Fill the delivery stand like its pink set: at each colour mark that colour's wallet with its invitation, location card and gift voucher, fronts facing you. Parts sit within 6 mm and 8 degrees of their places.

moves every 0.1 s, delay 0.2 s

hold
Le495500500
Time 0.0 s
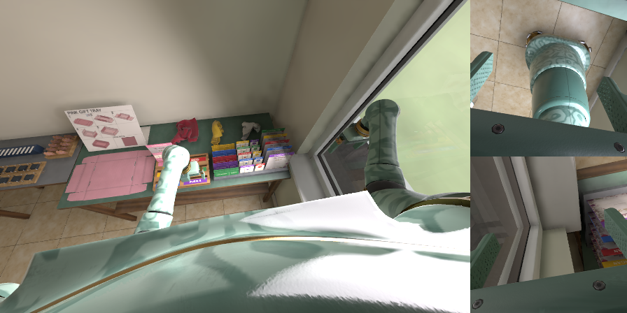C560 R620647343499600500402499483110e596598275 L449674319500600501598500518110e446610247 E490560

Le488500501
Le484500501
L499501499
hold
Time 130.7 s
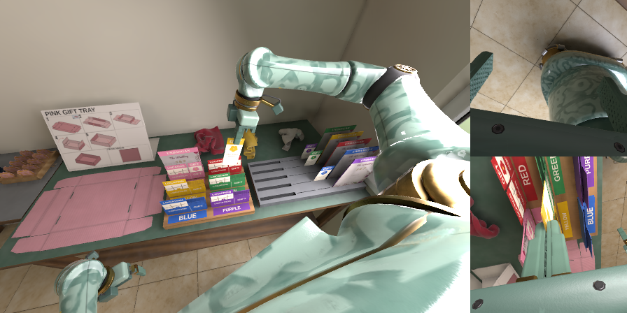C548 R498587342479598497518501402000e584540333 L406677258500600500585500553110e443617196 E468548

R448513490
R451521490
R463529492
R476533495
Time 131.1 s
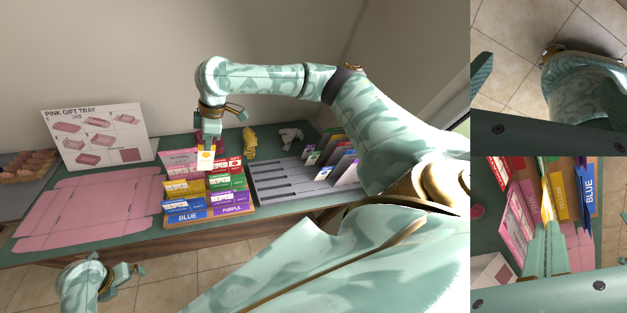C548 R476591338479598497518500402000e563541339 L406677258500600500585500553110e443617196 E468548

R489528498
R497520500
R500510500
hold
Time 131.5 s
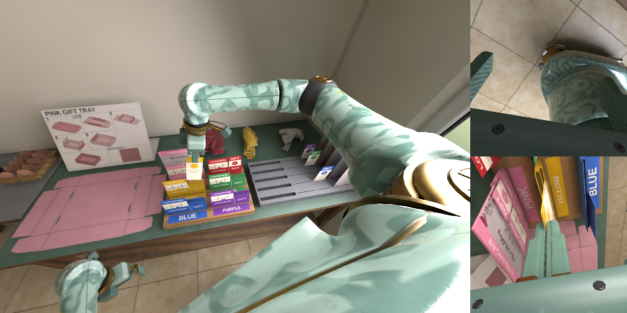C548 R466602336479598496518500402000e551547340 L406677258500600500585500553110e443617196 E468548

hold
R500507500
R500514501
R500517500
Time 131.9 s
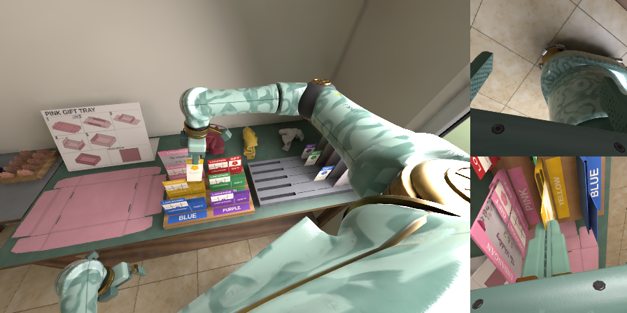C548 R466604336479598497518501402000e551549339 L406677258500600500585500553110e443617196 E468548

R500516501
R500513502
R500511504
R500509503
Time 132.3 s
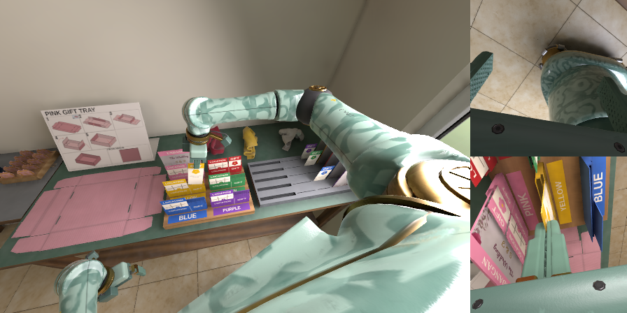C548 R466611336479598497518501402000e551553339 L406677258500600500585500553110e443617196 E468548

R501508501
R503507500
R504507501
R503506500
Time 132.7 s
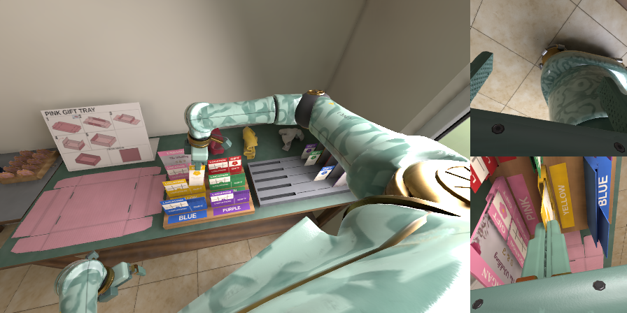C548 R466615337479598497518501402000e551555338 L406677258500600500585500553110e443617196 E468548

R500507499501500498500
R492513497502500492500
R485520496503500486500
R484526496503500486500
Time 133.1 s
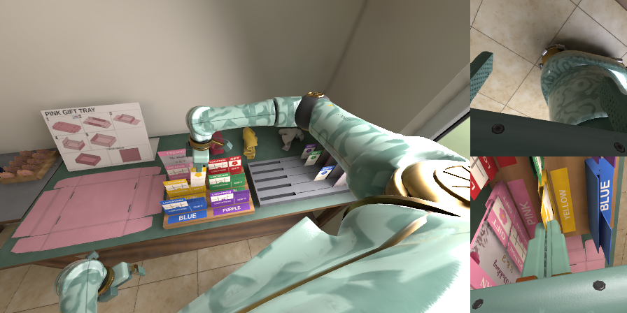C548 R467617337481598497518501402000e551556338 L405677258500600500585500553110e443617196 E468548

R489528498502500489500
R495524499501500494500
R499516499
R500508499
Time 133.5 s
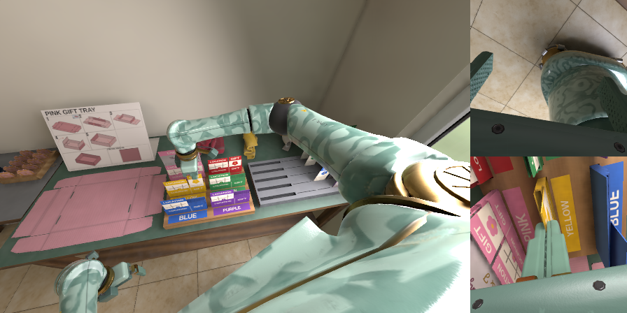C548 R461628336499600500519500402000e535558335 L406677258500600500585500553110e443617196 E468548

hold
hold
hold
R501500500500500500516
hold
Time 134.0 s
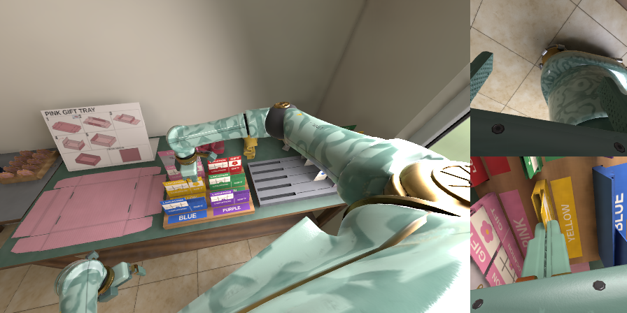C548 R461631336499600501519501402000e532561334 L406677258500600500585500553110e443617196 E468548

hold
hold
R500499499
R500489499
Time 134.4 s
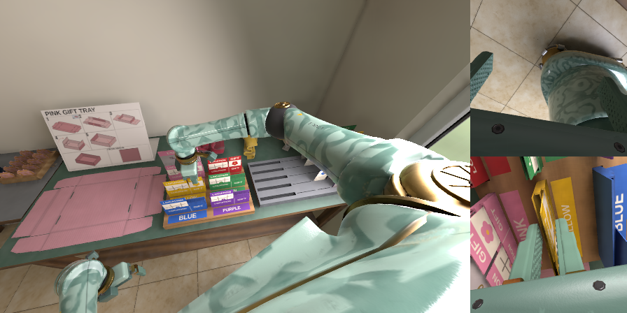C548 R461631336499600501519501402016e533561334 L406677258500600500585500553110e443617196 E468548

R502479500
R512477504
R526481507
R540487511
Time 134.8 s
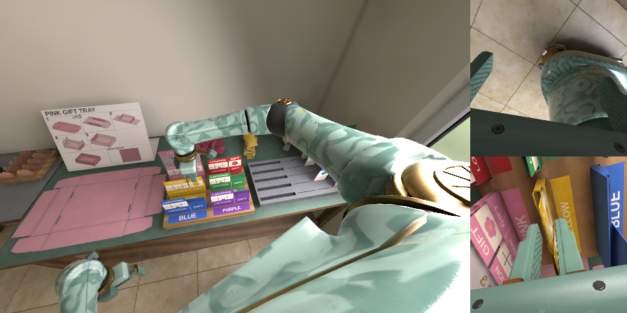C548 R461627336499600501519501402016e533558335 L406677258500600500585500553110e443617196 E468548

R550491514
R555494515
R555497515
R555499515
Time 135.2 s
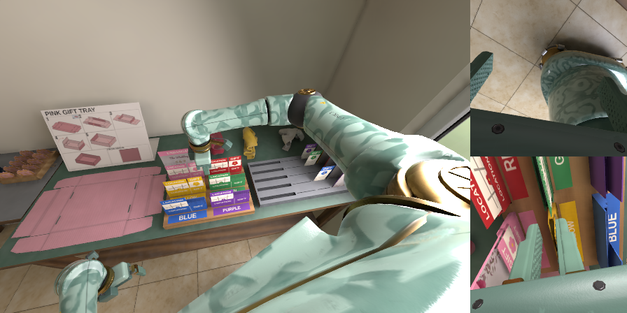C548 R476621340499600501519501402016e549554339 L406677258500600500585500553110e443617196 E468548

R555499515
R556500515
R556501515
R555501515
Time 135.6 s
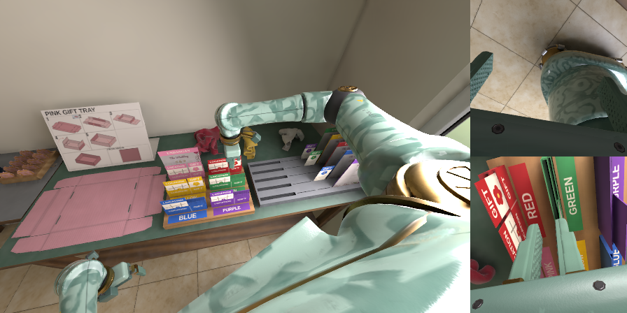C548 R499619347499600501519501402016e571552337 L406677258500600500585500553110e443617196 E468548

R555501516
R555502515
R555502515
R555502515
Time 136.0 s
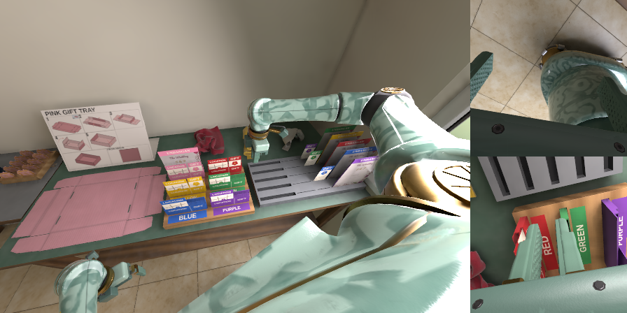C548 R520620353499600501519501402016e591550329 L406677258500600500585500553110e443617196 E468548

R554502515
R555502516
R555502516
R555502515
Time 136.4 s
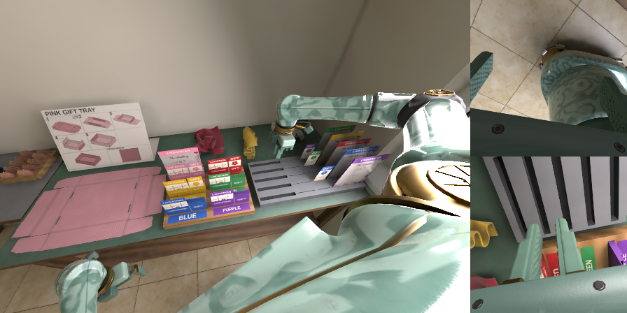C548 R546621360499600501519501402016e604546320 L406677258500600500585500553110e443617196 E468548

R554502515
R555503515
R553504515
R548504514
